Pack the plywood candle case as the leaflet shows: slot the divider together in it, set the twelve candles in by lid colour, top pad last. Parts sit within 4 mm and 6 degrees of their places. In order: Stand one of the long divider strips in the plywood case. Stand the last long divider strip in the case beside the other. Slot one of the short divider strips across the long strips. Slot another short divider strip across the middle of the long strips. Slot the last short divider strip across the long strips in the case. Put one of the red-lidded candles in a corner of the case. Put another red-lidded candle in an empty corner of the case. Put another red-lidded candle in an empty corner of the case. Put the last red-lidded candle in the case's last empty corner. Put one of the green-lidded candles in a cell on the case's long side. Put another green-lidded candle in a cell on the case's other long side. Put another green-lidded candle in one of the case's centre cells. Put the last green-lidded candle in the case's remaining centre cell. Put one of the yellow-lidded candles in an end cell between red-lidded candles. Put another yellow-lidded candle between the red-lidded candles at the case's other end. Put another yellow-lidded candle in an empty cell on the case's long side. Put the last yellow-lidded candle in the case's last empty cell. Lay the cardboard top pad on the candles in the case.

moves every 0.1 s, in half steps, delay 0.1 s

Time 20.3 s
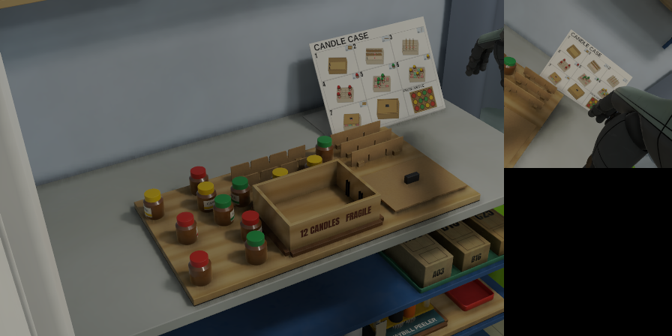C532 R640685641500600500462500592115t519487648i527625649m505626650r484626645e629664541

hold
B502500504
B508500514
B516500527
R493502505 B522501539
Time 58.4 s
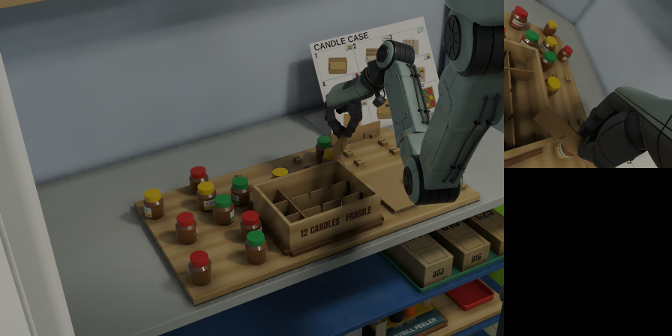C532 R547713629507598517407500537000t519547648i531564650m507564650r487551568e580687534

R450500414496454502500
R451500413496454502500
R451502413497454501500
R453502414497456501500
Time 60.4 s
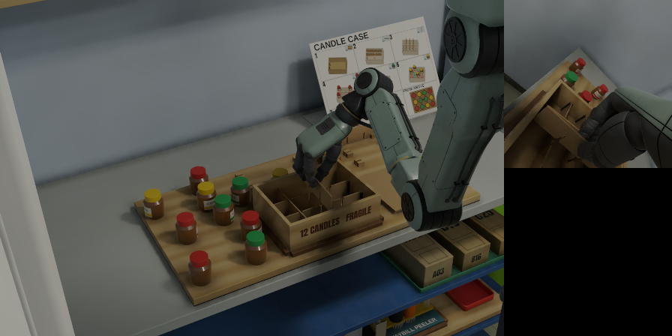C532 R526723593487598514408494461000t519547648i531564650m507564650r487552567e577692521

R500518500500490500500
R500520500
R500522500
R500526500
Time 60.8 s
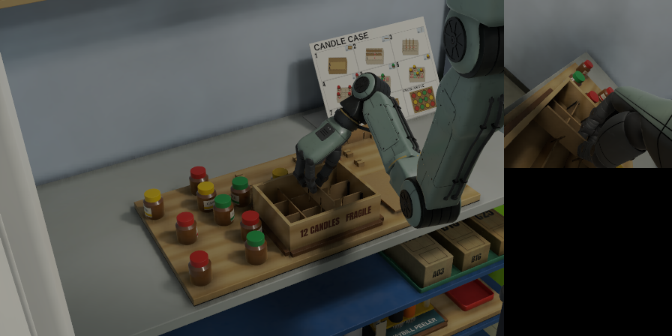C532 R526727593486598513411493456000t519547648i531564650m507564650r487552567e576691522

R501530498
R501532498
R500532500
R498528499
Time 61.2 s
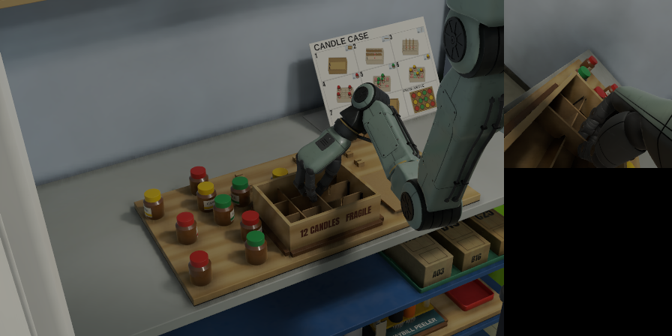C532 R526734593487598512411493456000t519547648i531564650m507564650r487552567e577692521

R498522499
R500512500
hold
hold
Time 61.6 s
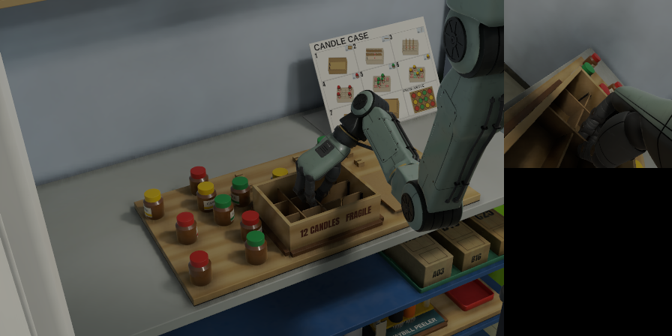C532 R526738593486598513411493456000t519547648i531564650m507564650r487552567e577692520

R500504500t501509497i499495498m500496498
Rt501500500i500499500m500499500
Rt500499500i500501500m500501500
Ri500501500
Rt500500499i500501500m500502500
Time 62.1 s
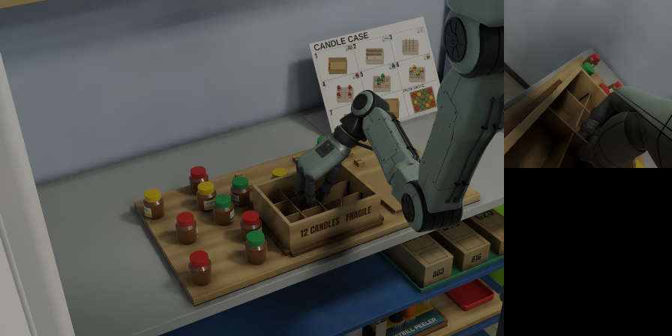C532 R526738593486598513411493456001t519545649i531565650m508565650r487552567e577692520

R500500500t500499500i500502500
R500486500t500495500i500506500m500506500r500500501
R500468500t500493500i500508499r500498505
R501446503t500496500i500505500r500499506
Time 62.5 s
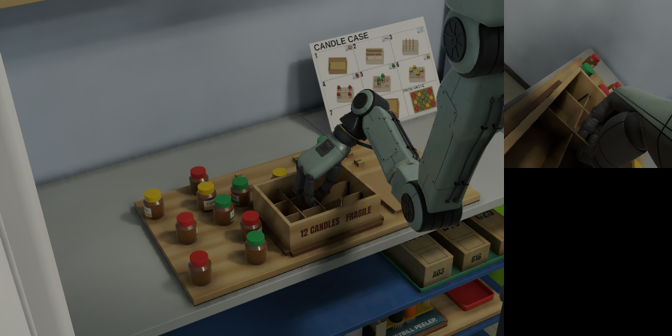C532 R526736593487598513411494456007t519543649i531569650m508569650r487552568e577692520

R503434507500502500500t500499500i500501500m500501500r500499506
R509444522500512500500t500498500i500502500m501503500r500499506
R517466541501522498500r500498505
R524484563501532498500t500498500i500502500r500498505
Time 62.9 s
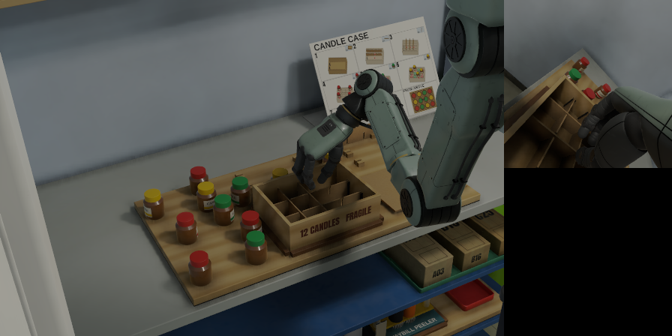C532 R528724596488598514408494462014t519539648i531573650m508573650r487550576e577691523

R531496579501540498500
R536500586502544497500
R538500590502544497500
R536500589502546497500
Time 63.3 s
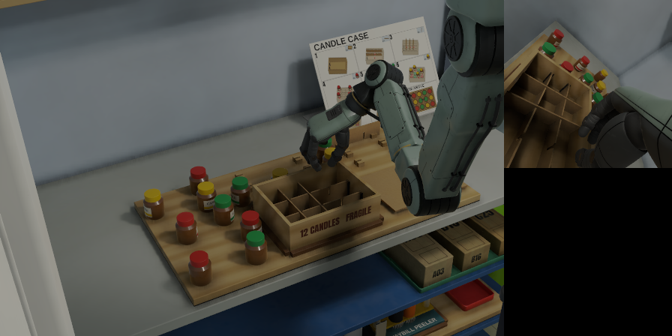C532 R535723614494598517401496491017t519538648i531574650m509574650r487548580e578689529

R536500589505546496500
R536500589505546496500
R538500590505546496500
R538500590505546496500
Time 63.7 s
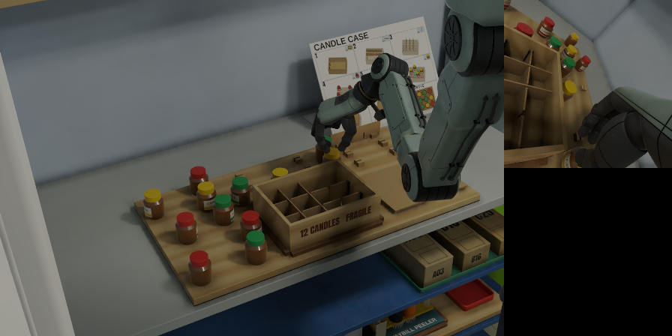C532 R543723634503598518403498525017t519538648i531574650m509574650r487548580e579686536

R535500591505546496500
R535498591505546496500
R535500591505546496500
R537500592505546496500
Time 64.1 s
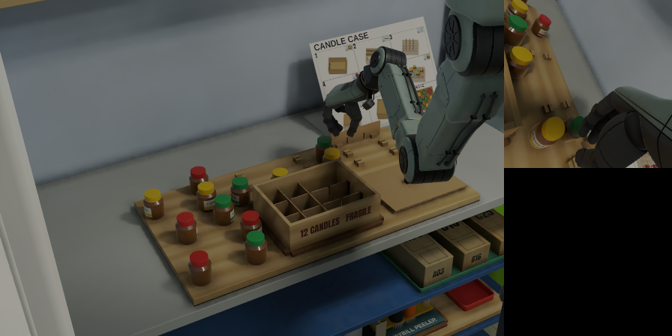C532 R552723653512598517418500557017t519538648i531574650m509574650r487548580e579681545

R535500591505546496500
R535498591505546496500
R533502587505544496500
R526518571505536496500
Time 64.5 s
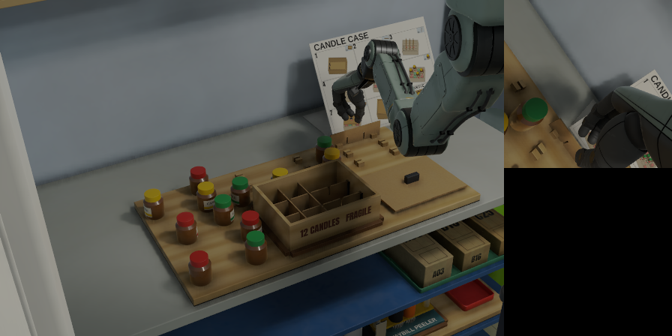C532 R560723673519597513442501581017t519538648i531574650m509574650r487548580e578672557

R520534551505524496500
R511536528504514498500
R503530511
R499518502
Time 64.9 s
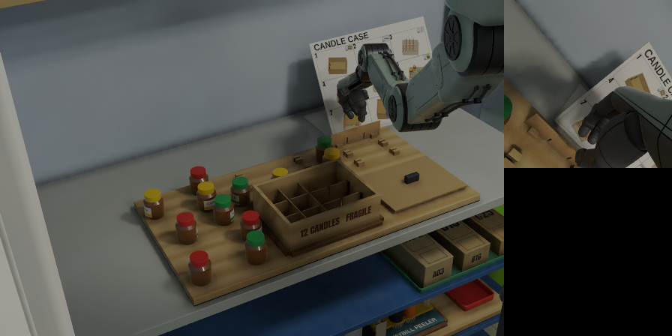C532 R564729683523597510456501590017t519538648i531574650m509574650r487548580e576663566

hold
hold
R501512498501500498500t500501500i500498500m500498500
R501522498t500502500i500499500
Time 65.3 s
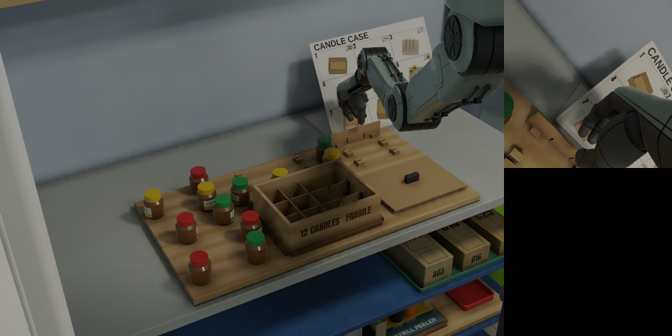C532 R564731683523597511456500590017t519538648i531574650m509574650r487548580e576663567

R499528497t501508498i499496499m499496498r500500498
R499530497t500502500i500497500m500497500r500500501
R499528497t500503500i500496500m500496500r500500501
R500522500i500497500m500497501r500500501
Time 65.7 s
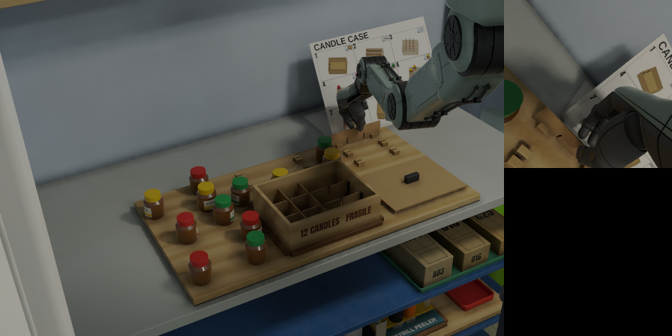C532 R564737682524596511456500590009t520542648i530571650m508571649r487548579e576662567

R500512500t500502501i500495500m500495500
R500504500t500503500i500495500m500495500
Rt500504500m500495500
R500500500t500505500i500495500m500496500
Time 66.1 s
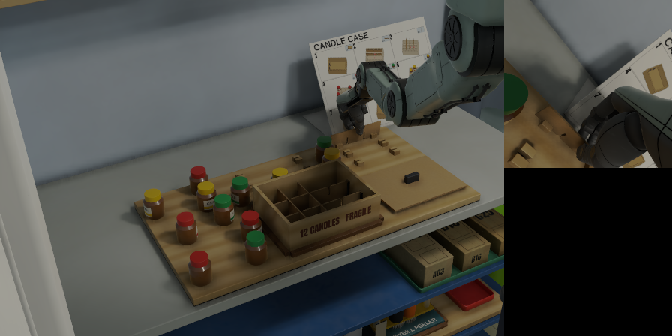C532 R564740683524596511456500590002t520544649i531565650m508565650r487548580e576661568

Rt500503499i500498499m500499499
Rt501510496i499496498m499496497r500500497
R500500500t502516494i498493497m499493496r500500496
R500486500t502517494i498492497
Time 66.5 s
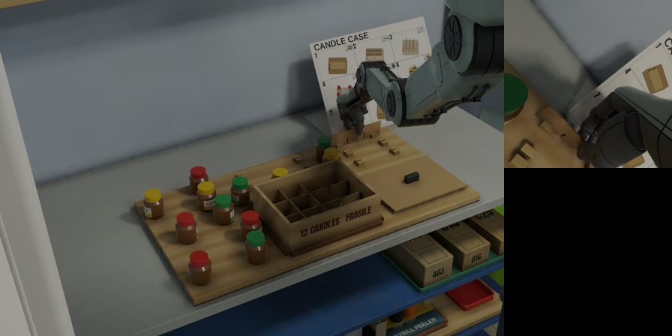C532 R564740683524596511456500590000t520546648i531564650m508564649r487549578e576661568

R500468500r500500496
R501442498m499492496
R500422496500500500500i498492497r500500497
R497414486500496500500r500501497
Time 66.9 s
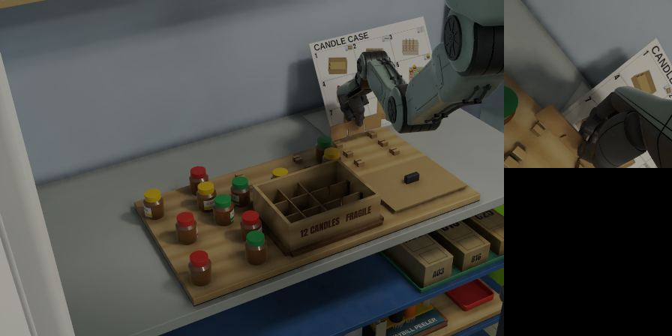C532 R564730682524596512456500590000t520547648i531564650m508564649r487549574e576663566

R493418474500490500500
R487436457498480499500r500501497
R482462434498468499500
R477482417497460501500r500501497
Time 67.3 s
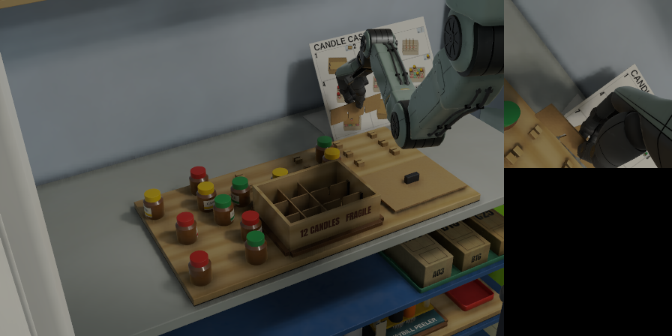C532 R562715675522596515446499584000t519547648i530564650m507564649r487550570e577669560

R475494409497458501500
R474500406498456499500
R472504405497454501500r500501499
R472502405497454501500
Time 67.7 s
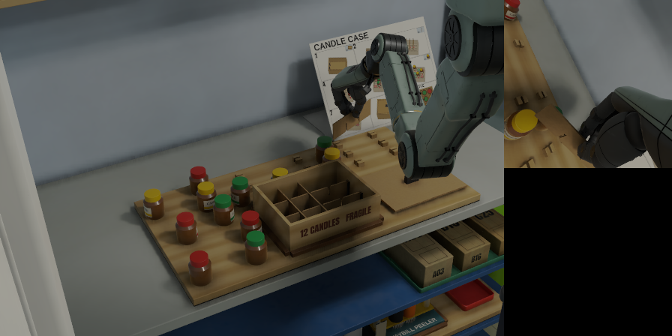C532 R556713656517596522422499563000t519547648i530564650m507564649r487551568e579680547

R474502406497454501500
R474502406496454500500
R474502406496454500500
R474502406497454501500
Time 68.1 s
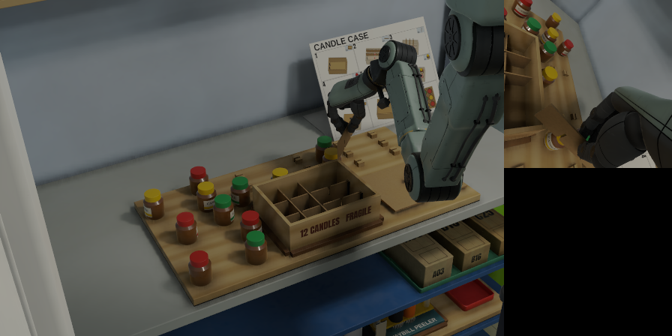C532 R550713635509596526405500532000t519547648i530564650m507564649r487551567e580686536

R474502406497454501500
R474502406497454501500
R473502407497456501500
R474506413496458500500
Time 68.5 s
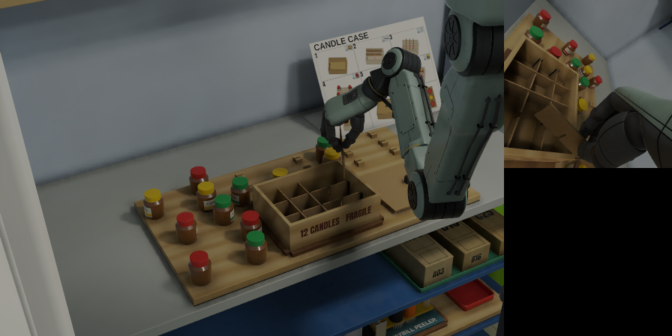C532 R544713615500596528400500499000t519547648i530564650m507564649r487551567e581690526

R478510422496462500500
R485516445497472501500
R490520470497484501500t501515494i498491496
R496518488
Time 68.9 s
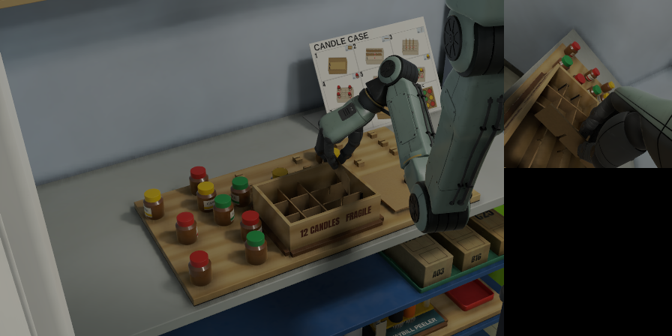C532 R540715600493596527403500475000t519547648i530564650m507564649r487551567e580692519

hold
hold
hold
R499500497
R499504497500498504500
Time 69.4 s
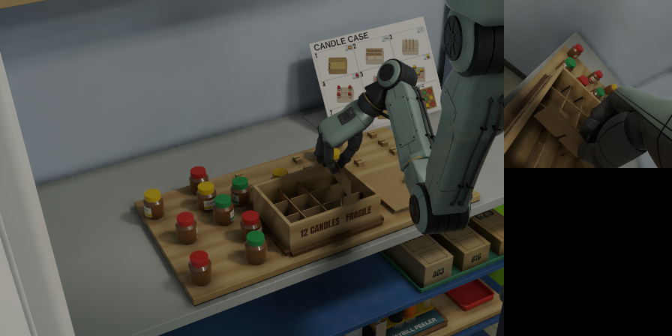C532 R540717599493596525404500474000t519547648i530563649m507564649r487551567e580693518

R498508499499496509500
R500514500499496509500
R502520501500494504500
R500520500499488502500
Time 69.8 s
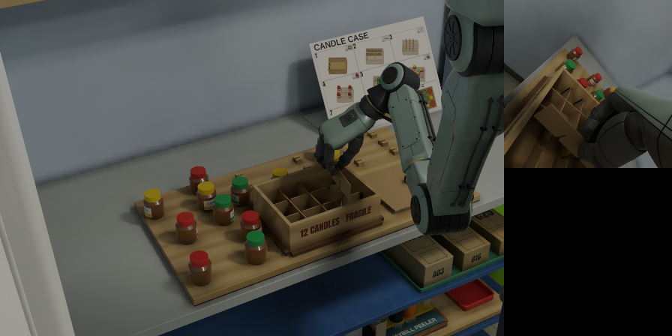C532 R539719599488596525404495471000t519547648i530563649m507564649r487551567e581693518

R499518502500480500500
R499518502500478500500
R500520500500482500500
R501520498500490500500
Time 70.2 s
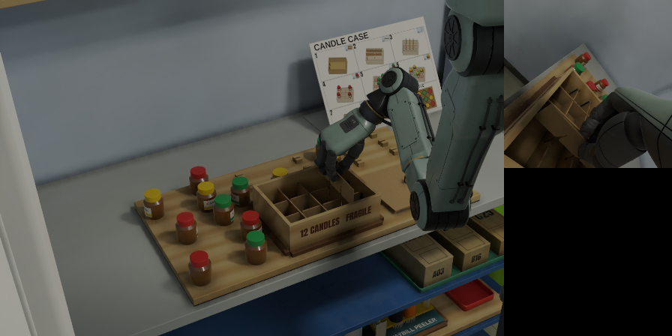C532 R539723599484596523409494459000t519547648i530563649m507564649r487551567e581692521

R501522498
R500528500
R500532500
R500534500
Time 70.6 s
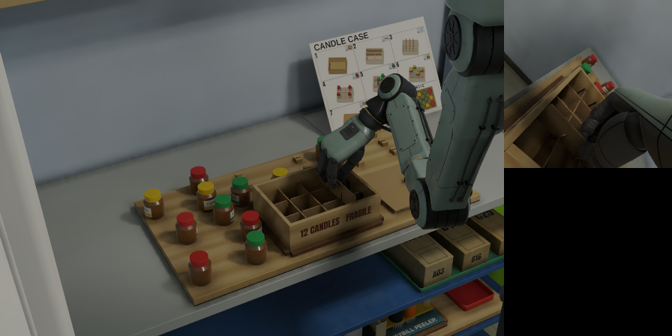C532 R539729599483596522411494455000t519547648i530563649m507564649r487551567e581692521

R500534500
R500532500
R501526498
R501514498
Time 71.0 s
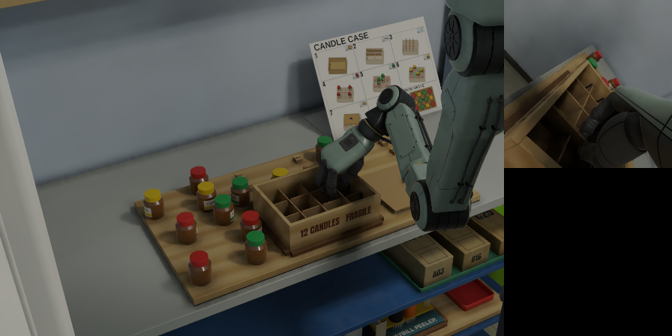C532 R539736599483596522411494455000t519547648i530563649m507564649r487551567e581692520

R500504500
hold
hold
hold
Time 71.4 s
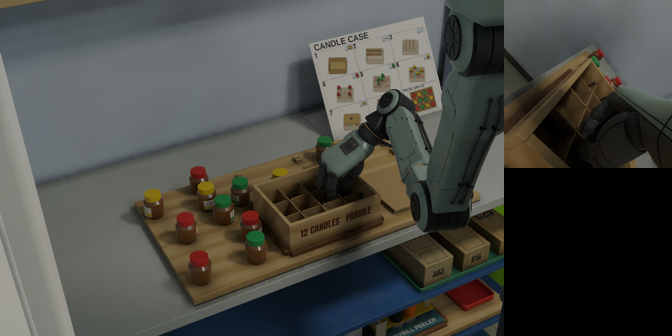C532 R539738599483596522411494455000t519547648i530563649m507564649r487551567e581692520

R500502500t501507498i499496499m500496498
R500504500t500499500i500499500m500499500
Ri500501500m500501500
hold
Rt500500499i500502500m500502500
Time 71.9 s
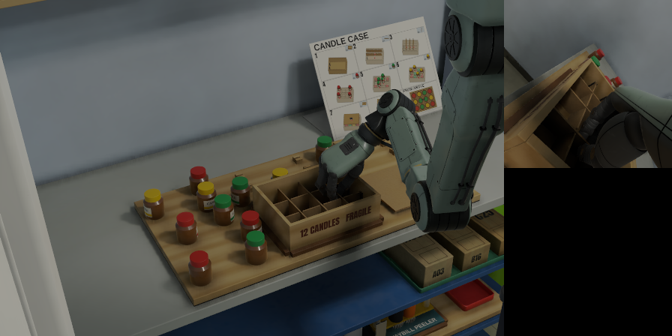C532 R539738599483596522411494455001t519545648i530564650m508564649r487551567e581692519

R500500500t500499500
R500484500t500496500i500504500m500505500
R500466500m500504500
R500442500i500505500m500505500r500499503
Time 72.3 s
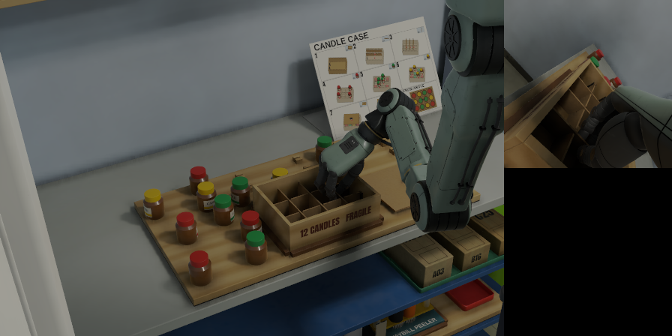C532 R539736599483596522411494455006t519543648i530567650m508568649r487551567e581692520

R500428500r500497507
R499438502r500497508
R497460501500498500500t501499501r500498508
R498480499i500501500r500500505
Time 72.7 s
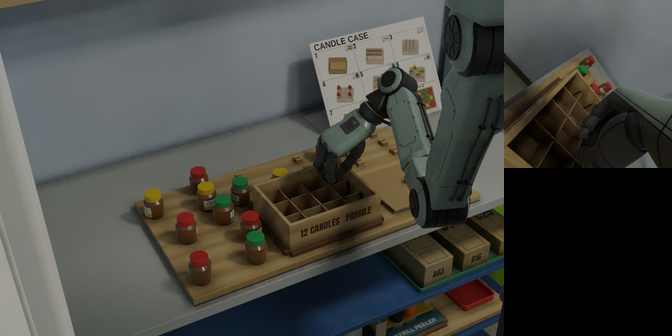C532 R539723599483596522411495455011t519541648i530571650m508572649r487548575e581692522

R500494500r500500504
Rm501501500
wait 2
Rt500495501i500508502m499496497
Rt499479503i498525504m498484483
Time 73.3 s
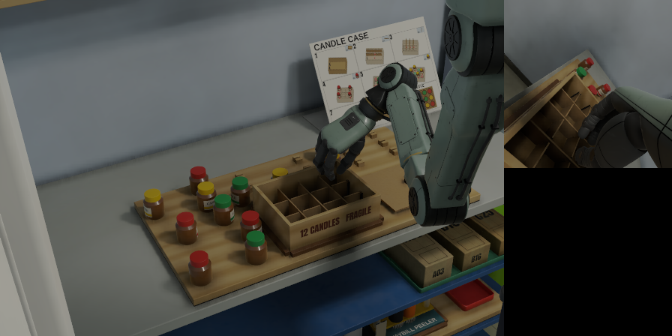C532 R539721599483596522411495455013t519540649i530572650m509572649r487548580e580691523

Rt500463502i497541502m499477460
Rt501458499i494540498m500485449
Rt501466496i494529495m501497459
Ri492514496
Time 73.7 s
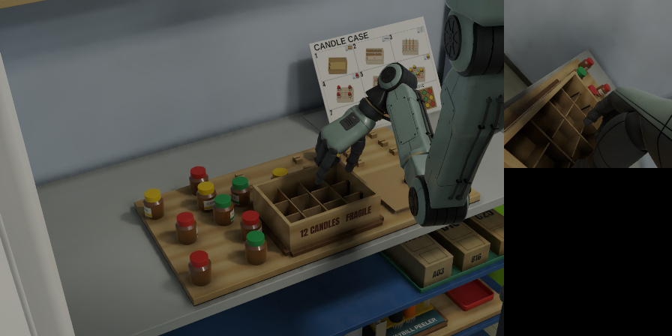C532 R539721599483596522411495455055t519506651i527611653m507550610r487548580e580691523

hold
Ri497501499
Rt500501500i499498500
R495500497500502500500t500505501i500496501
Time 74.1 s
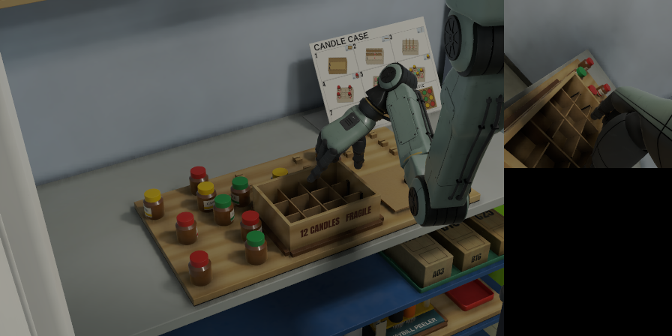C532 R539721599483596522411495455081t520488648i520623649m507553590r487548580e580691523

R489498495501506498500t500508501i500494500
R479498489503510499500t500510500i500494499
R468496483504516500500t500511500i500493499
R457494475506522499500t500511500i500493499
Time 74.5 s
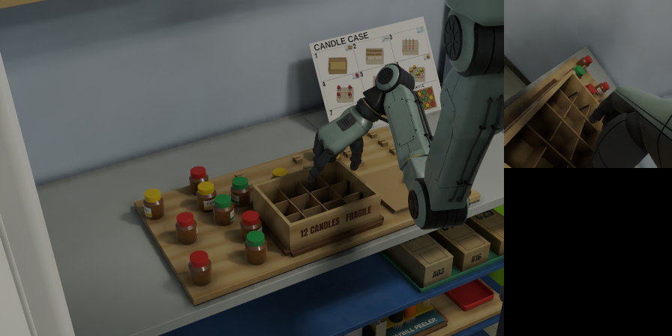C532 R537721598485596524409496459068t520496649i520613651m507553590r487548580e580692520

R447492471507526500500t500511500i500491500
R439492469509528501500t500511500i500490500
R436492467510530499500t500511500i500489500
R436492467510530499500t500511500i500489500
